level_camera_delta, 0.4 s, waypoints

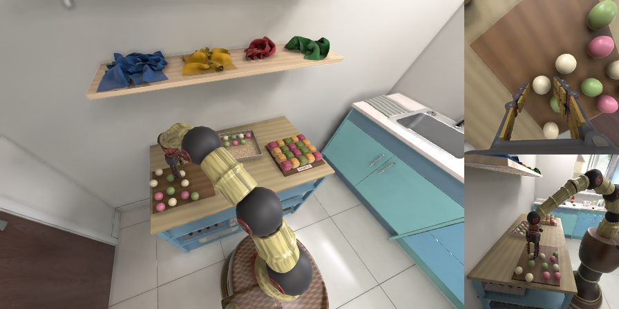R -322 827 540, 0 100 -1, -22 -1 -97, 56. Base. Camera 1742, 0 77 64, 100 0 0

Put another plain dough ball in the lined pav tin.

R501517500
